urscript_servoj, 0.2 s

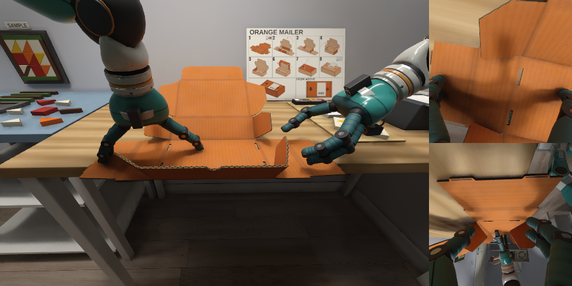R joints 93 78 -103 100 -21 38 -11, 463 -171 842, 0 77 -64, -100 -2 -3, 85, tips 0 -52 146, 12 50 146, -12 51 147. L joints 106 53 -103 112 -108 63 8, 467 130 803, 20 5 -98, 18 -98 -2, 126, tips 0 97 130, 12 -92 136, -12 -95 133. Torso joints 440. Base. Head 0 32. Camera 192 0 1000, 85 0 -53, 0 -100 0
servoj([1.6214, 1.3537, -1.8011, 1.7457, -0.3632, 0.6600, -0.1899]) # right
rq_move(83) # right
set_thumb([0.000, -0.052, 0.146]) # right
set_index([0.012, 0.050, 0.146]) # right
set_middle([-0.012, 0.051, 0.147]) # right
servoj([1.8512, 0.9198, -1.8011, 1.9612, -1.8783, 1.1069, 0.1479]) # left
rq_move(0) # left
set_thumb([0.000, 0.097, 0.130]) # left
set_index([0.012, -0.092, 0.136]) # left
set_middle([-0.012, -0.095, 0.133]) # left
set_torso([0.440])
set_base([0.000, 0.000, 0.0000])
set_head([-0.0005, 0.5574])

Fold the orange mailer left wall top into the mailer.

servoj([1.6265, 1.3537, -1.8007, 1.7437, -0.3640, 0.6628, -0.1866]) # right
rq_move(79) # right
set_thumb([0.000, -0.053, 0.146]) # right
set_index([0.012, 0.052, 0.146]) # right
set_middle([-0.012, 0.053, 0.147]) # right
servoj([1.8394, 0.9060, -1.8122, 1.9468, -1.8878, 1.1072, 0.1531]) # left
set_thumb([0.000, 0.090, 0.135]) # left
set_index([0.012, -0.091, 0.136]) # left
set_middle([-0.012, -0.090, 0.136]) # left
set_torso([0.439])
